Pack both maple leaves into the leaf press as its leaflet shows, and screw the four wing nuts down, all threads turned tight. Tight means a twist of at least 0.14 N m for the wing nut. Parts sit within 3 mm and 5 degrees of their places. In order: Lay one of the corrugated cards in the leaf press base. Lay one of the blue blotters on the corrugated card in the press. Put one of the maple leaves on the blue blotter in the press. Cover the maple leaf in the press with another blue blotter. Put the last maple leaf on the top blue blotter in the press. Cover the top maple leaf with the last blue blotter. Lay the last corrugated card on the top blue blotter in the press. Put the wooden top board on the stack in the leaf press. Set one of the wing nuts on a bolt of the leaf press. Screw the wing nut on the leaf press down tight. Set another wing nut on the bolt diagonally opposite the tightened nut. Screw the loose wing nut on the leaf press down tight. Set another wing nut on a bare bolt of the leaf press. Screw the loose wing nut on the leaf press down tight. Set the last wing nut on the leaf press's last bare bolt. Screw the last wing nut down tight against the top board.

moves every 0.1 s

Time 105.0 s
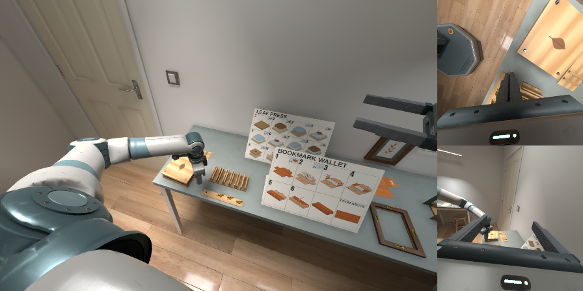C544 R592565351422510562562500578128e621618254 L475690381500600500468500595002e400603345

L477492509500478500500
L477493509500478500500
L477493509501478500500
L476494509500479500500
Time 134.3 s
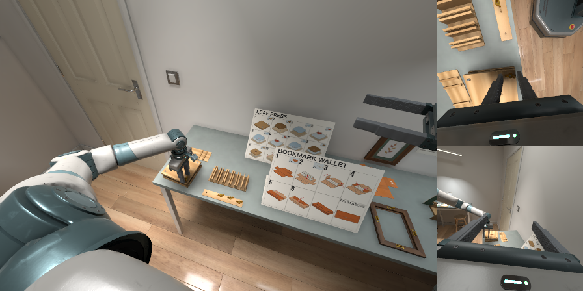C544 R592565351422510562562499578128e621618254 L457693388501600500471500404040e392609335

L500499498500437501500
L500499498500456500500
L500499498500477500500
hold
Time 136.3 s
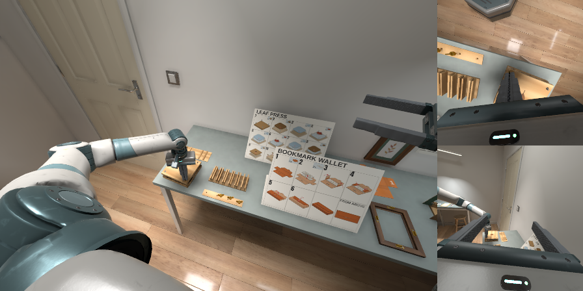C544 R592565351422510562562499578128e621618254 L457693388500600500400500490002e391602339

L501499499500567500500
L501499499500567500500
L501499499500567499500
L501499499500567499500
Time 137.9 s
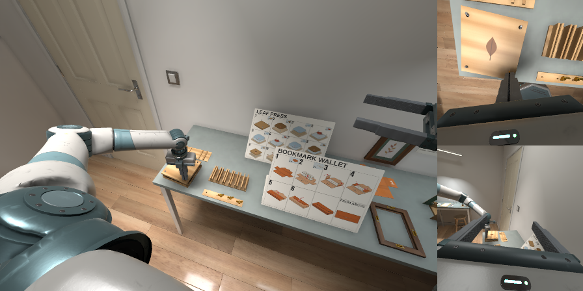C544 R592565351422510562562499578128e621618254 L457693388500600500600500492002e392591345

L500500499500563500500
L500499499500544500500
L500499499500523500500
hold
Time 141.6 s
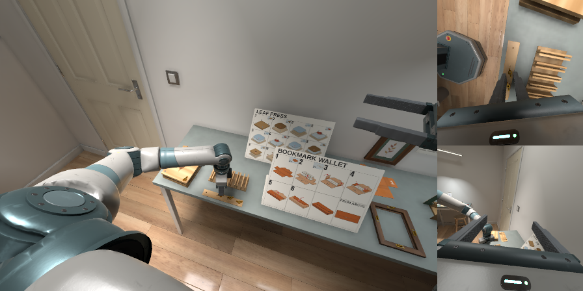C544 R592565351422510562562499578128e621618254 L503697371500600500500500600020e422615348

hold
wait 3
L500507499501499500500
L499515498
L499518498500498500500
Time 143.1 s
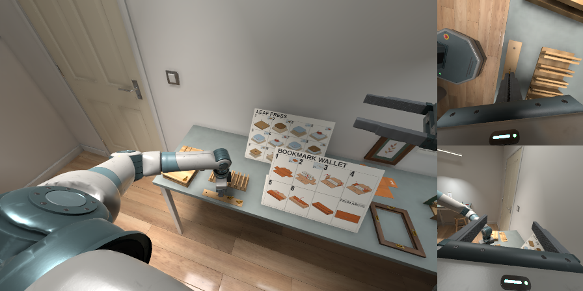C544 R592565351422510562562499578128e621618254 L503704370500600500498500600002e423618346

L500499499
L500498499
L500492499
L499484501501499500500
L490478509501494500500
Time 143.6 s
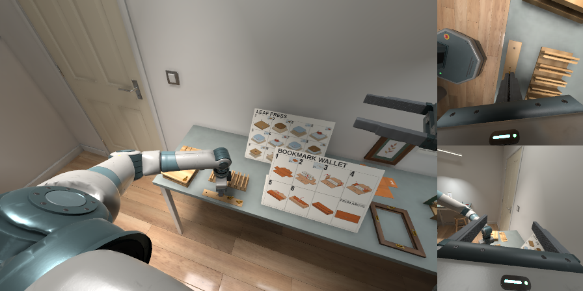C544 R592565351422510562562500578128e621618254 L503702371500600500498500600002e422617346

L481476518500488500500
L473479525500483500500
L470483529500479500500
L467486530500478500500
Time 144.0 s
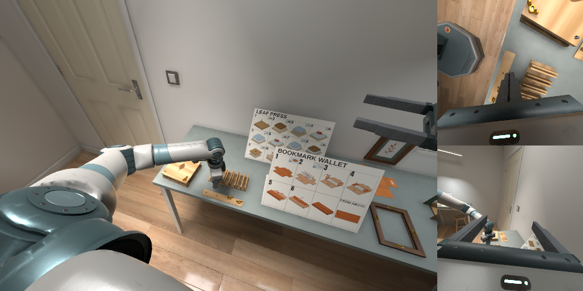C544 R592565351422510562562499578128e621618254 L495695378500600500480500598002e416613347

L467488531500477500500
L467489531500477500500
L467490530500477500500
L467490530501477500500
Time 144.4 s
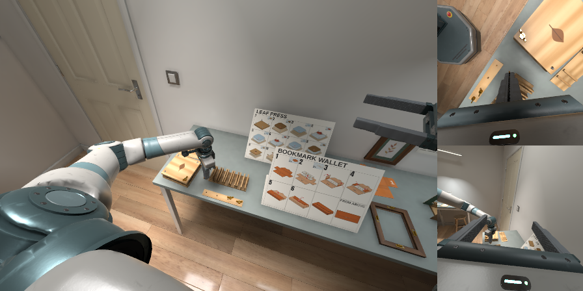C544 R592565351422510562562499578128e621618254 L484691388500600500456500590002e410609347

L468490530501477500500
L467491531501476501500
L467492531500476501500
L467492531500477500500
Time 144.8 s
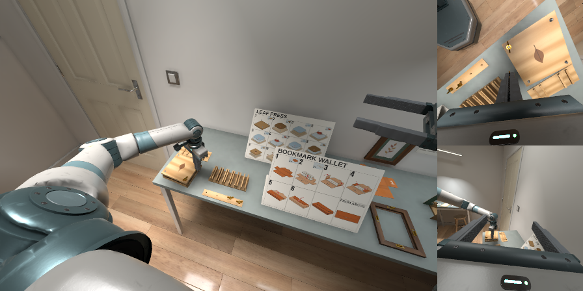C544 R592565351422510562562499578128e621618254 L473688400500600500432500573002e407606347

L467493531500477500500
L467493531501477500500
L467494531501477501500
L468494531501477501500
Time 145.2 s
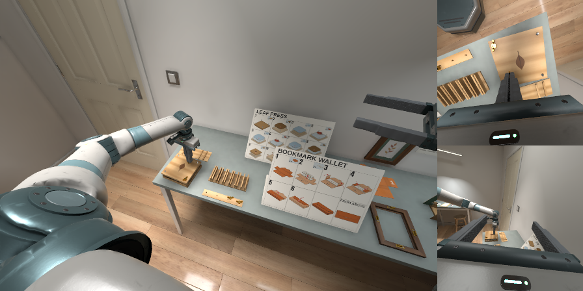C544 R592565351422510562562499578128e621618253 L461686411500600500414500551002e405603348

L467495531501477500500
L466497533501477500500
L465500533501479500500e515494512
L470505528501485501500
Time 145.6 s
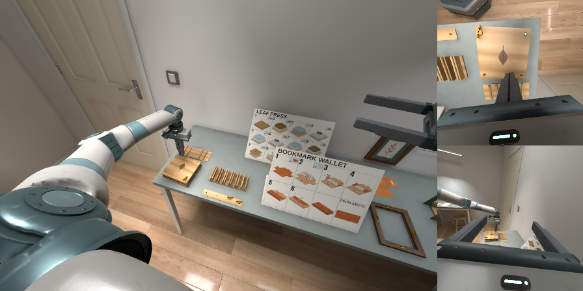C544 R592565351422510562562499578128e621618253 L447686425501600500402501521002e408602350

L478510520501492501500
L488509510
hold
hold
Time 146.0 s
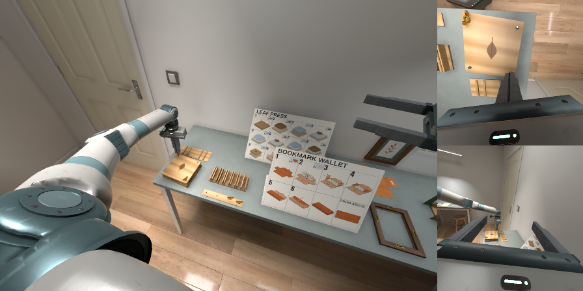C544 R592565351422510562562500578128e621618253 L441689430500600500401500514002e412602352

hold
hold
hold
hold
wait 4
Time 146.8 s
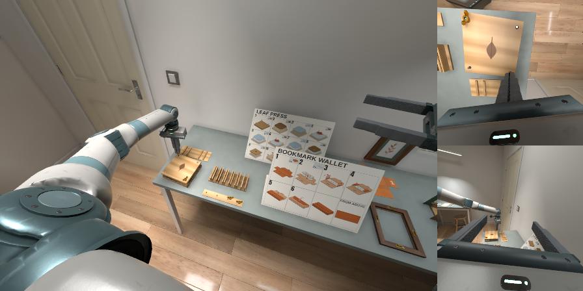C544 R592565351422510562562499578128e621618253 L441689430500600500401500514002e412602352

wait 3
L500499498
L500501498
L500502498
L500503498
L500503498
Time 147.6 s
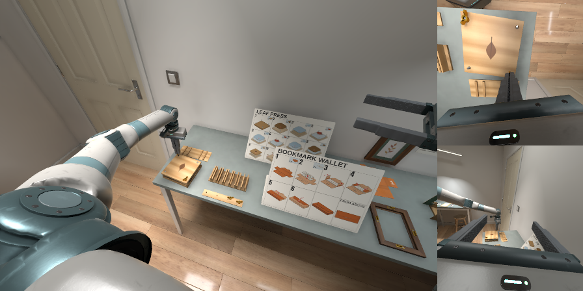C544 R592565351422510562562499578128e621618253 L441690430500600500401500514002e412602352

L500504498
L500504498
L500504498
hold
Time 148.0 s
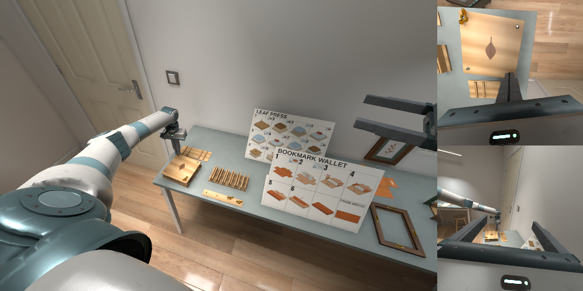C544 R592565351422510562562499578128e621618253 L441692430500600500401500514002e413603352

hold
L500500499500500500500
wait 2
L500499499
L500497499500500500538
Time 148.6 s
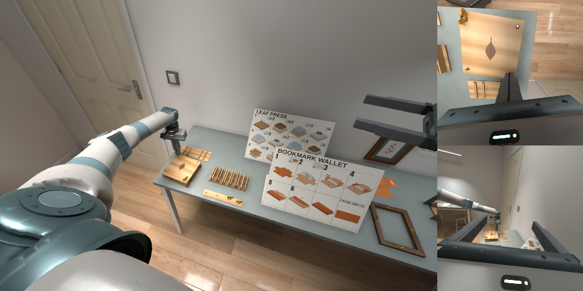C544 R592565351422510562562499578128e621618254 L441692430500600500401500514002e413603352

hold
hold
hold
L501498498500496500500
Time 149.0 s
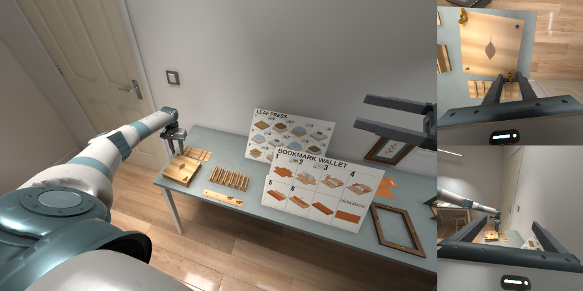C544 R592565351422510562562499578128e621618253 L441692430500600500401500514040e413603352

L501498498500479500500
L501498498500459500500
L501498498500446500500
L501499498500441500500
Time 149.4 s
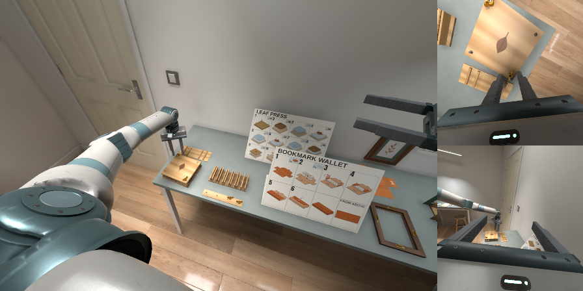C544 R592565351422510562562499578128e621618253 L441692430500600500406500466040e414604351

L500499498500440500500
L500498498500439500500
L500498498500439500500e505504500
L500498498500440500500
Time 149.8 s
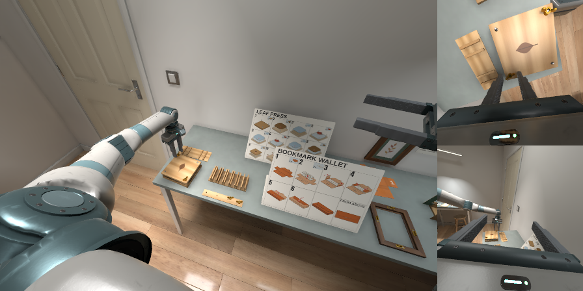C544 R592565351422510562562499578128e621618253 L441692430500600500455500411040e414606351

L500498499500440501500
L500499499500440501500
L501499498500439500500
L500498498501439500500
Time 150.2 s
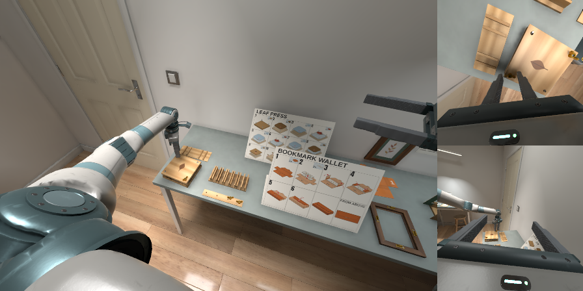C544 R592565351422510562562500578128e621618253 L441692430500600500527499404040e416608350

L500498498501439500500
L500499498500443500500e508505500
L501499498500460500500
hold
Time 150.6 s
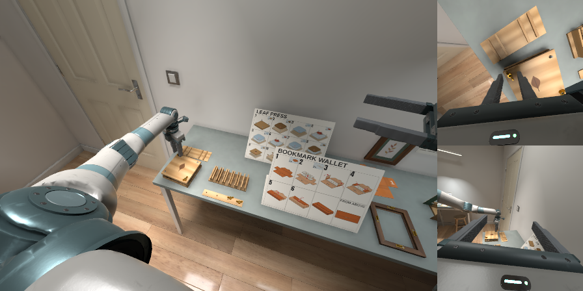C544 R592565351422510562562499578128e621618253 L441692430501600500577500437040e417611349

hold
L500498499500499500460
hold
hold
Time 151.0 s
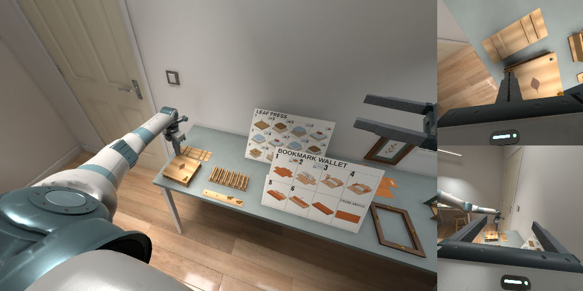C544 R592565351422510562562499578128e621618253 L441692430501600500579499439002e417611349

L500498498
L500498498500504500500
L500498498500523500500
L500498498500545500500
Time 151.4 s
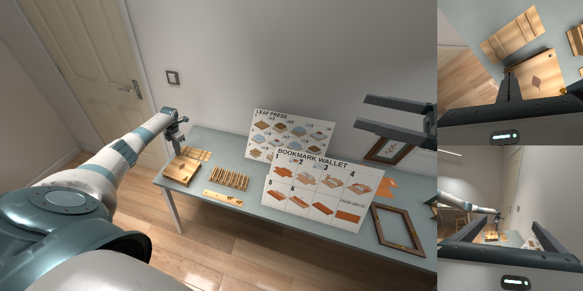C544 R592565351422510562562500578128e621618253 L441692430500600500568500427002e417610349

L500498498501560500500
L500498498501565500500
L500498498500566500500
L500498498500566500500e500490506
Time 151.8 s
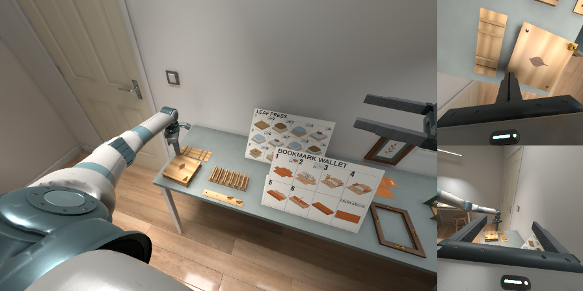C544 R592565351422510562562499578128e621618253 L441692430500600500506500400002e415608349

L500498498500567500500
L500498498500567500500
L500498498500567500500
L500498498500567500500
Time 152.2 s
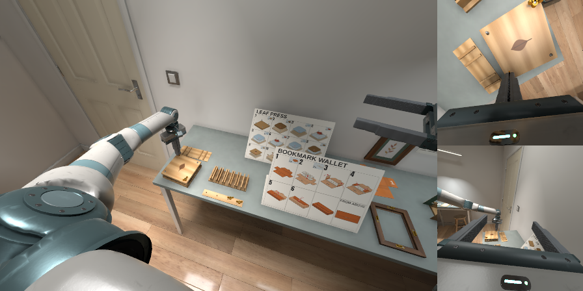C544 R592565351422510562562499578128e621618253 L441692430500600500424500435002e414606351

L500498498500567500500
L500498498500566500500
L500498498500566500500
L500498498500567500500
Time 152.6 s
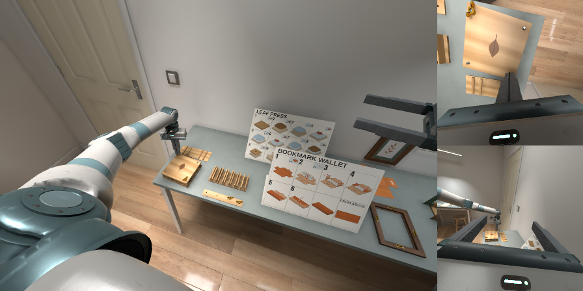C544 R592565351422510562562500578128e621618253 L441692430500600500400500501002e413604351

L500498498500567500500e502492505
L500498498500567500500
L500498498500567500500
L500498498500567500500
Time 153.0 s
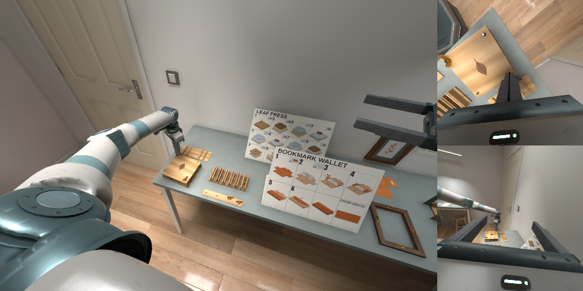C544 R592565351422510562562499578128e621618253 L441692430500600500441500581002e412601352

L500498498501567500500
L500498498501567500500
L500498498500567500500
L500498498500566500500
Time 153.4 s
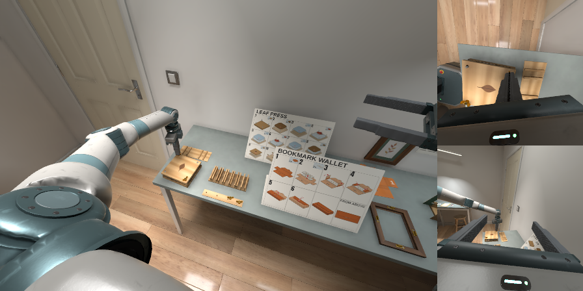C544 R592565351422510562562499578128e621618253 L441692430500600500509500600002e412600353

L500499498500566500500
L500499498500567500500e504495504
L500499498500567500500
L500499498500567500500
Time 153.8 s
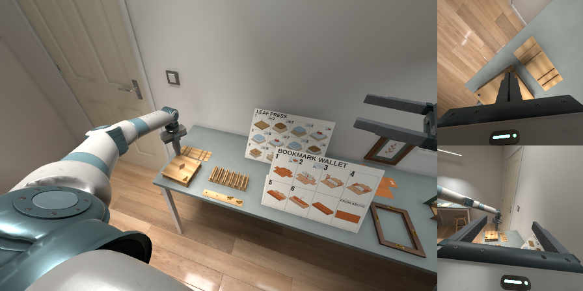C544 R592565351422510562562499578128e621618253 L441692430500600500579500561002e412598354

L500499498500567500500
L500499498500563500500
L500499498500544500500
hold
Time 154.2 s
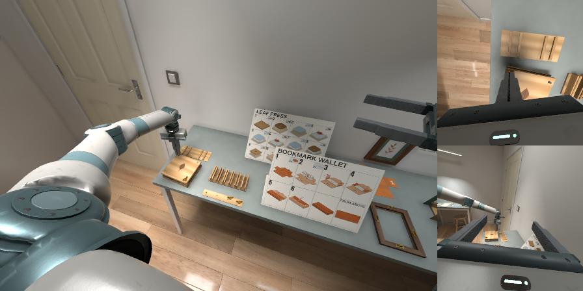C544 R592565351422510562562499578128e621618253 L441692430500600500600500492002e411597354

L500498498500507500500
hold
hold
L500498498500500500538
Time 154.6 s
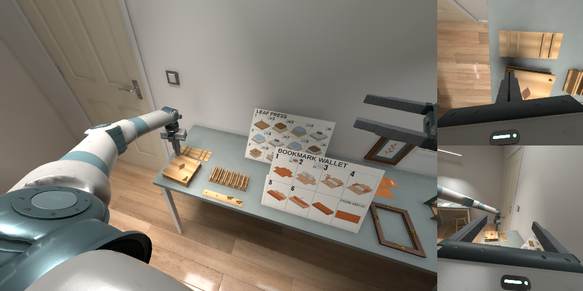C544 R592565351422510562562500578128e621618253 L441692430500600500599500486002e411597354

hold
hold
hold
L501499499500496500500
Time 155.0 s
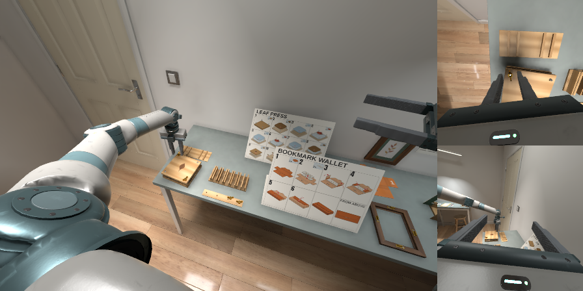C544 R592565351422510562562499578128e621618253 L441692430500600500599500486040e411597354

L501499499500477500500
L501498499500455500500
L500498498500440500500e505502501
L500498498500435500500
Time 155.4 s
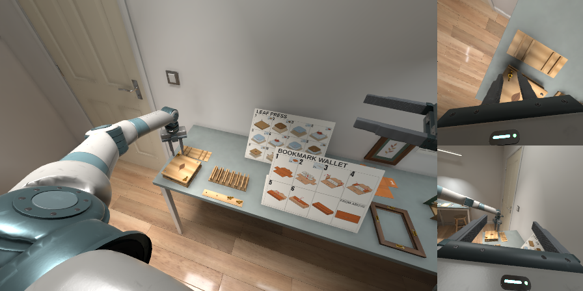C544 R592565351422510562562500578128e621618253 L441692430500600500592500539040e412598354

L500498499500434500500
L500498499500434500500
L500498499500433500500
L500498498500433500500
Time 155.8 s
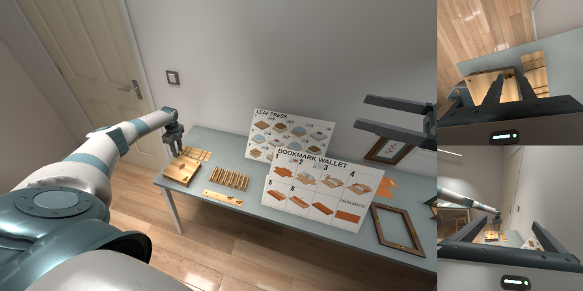C544 R592565351422510562562499578128e621618253 L441692430501600500544500590040e412599353

L500499497500433501500
L501499498500434501500e506503501
L501498499500434500500
L501498499500433500500
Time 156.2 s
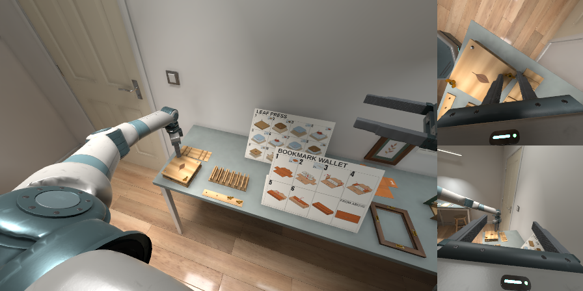C544 R592565351422510562562499578128e621618253 L441692430500600500455500589040e412600353

L500498498500433500500
L500499498500433500500
L500498498500433500500
L500498498500433500500
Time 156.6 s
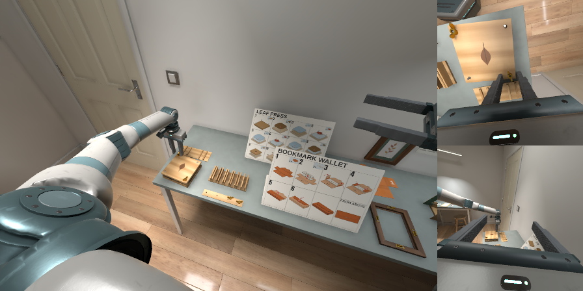C544 R592565351422510562562499578128e621618253 L441692430500600500404500527040e413603352

L500498498500434500500
L500499498500434500500e507504501
L501499498500434500500
L501498499500433500500
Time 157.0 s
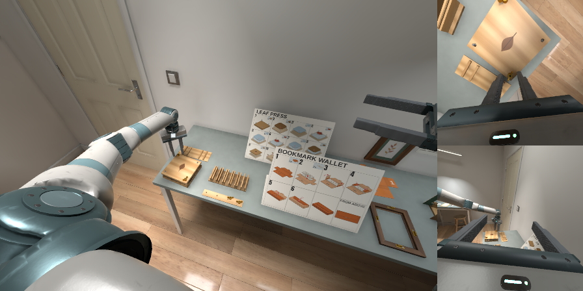C544 R592565351422510562562499578128e621618253 L441692430500600500414500448040e413604351

L500498498500433500500
L500498499500433500500
L500499498500433500500
L500499498500433500500
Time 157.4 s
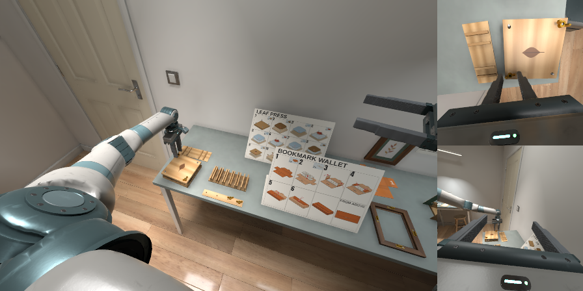C544 R592565351422510562562499578128e621618253 L441692430500600500470500405040e415607350

L501498498500434500500e507505500
L500498498500434500500
L500498498500434500500
L500499498500437500500
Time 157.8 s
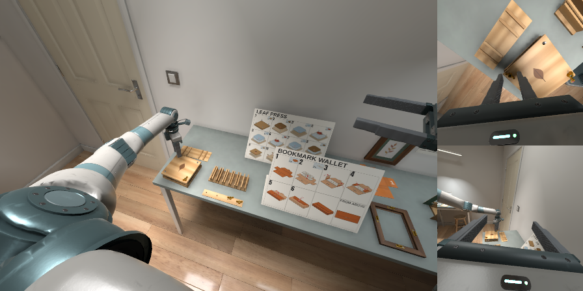C544 R592565351422510562562499578128e621618253 L441692430501600500558500418040e416609349

L501499499500456500500
L501499499500477501500
L500498499
L500498499500499500460
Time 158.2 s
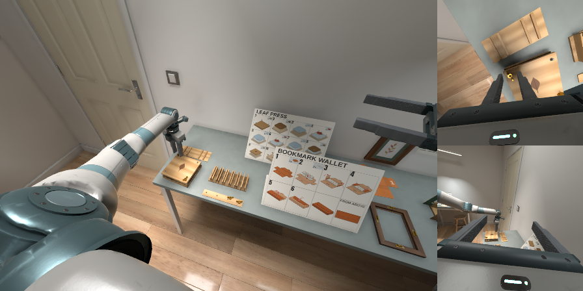C544 R592565351422510562562499578128e621618253 L441692430500600500579500439040e417611349

L500498498
hold
hold
L500498498501504500500
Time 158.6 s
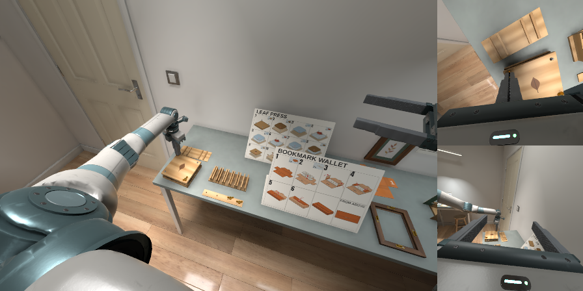C544 R592565351422510562562499578128e621618253 L441692430500600500579499438002e417611349

L500498498501523500500
L500498498500544500500
L500498498500559500500e499490506
L500498498500565500500
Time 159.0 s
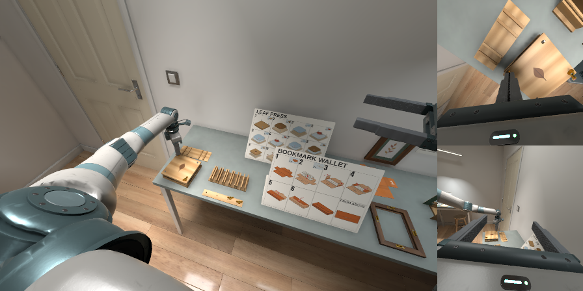C544 R592565351422510562562499578128e621618253 L441692430500600500536500407002e416609349

L500498498500567500500
L500498498500567500500
L500498498500566500500
L500498498500566500500
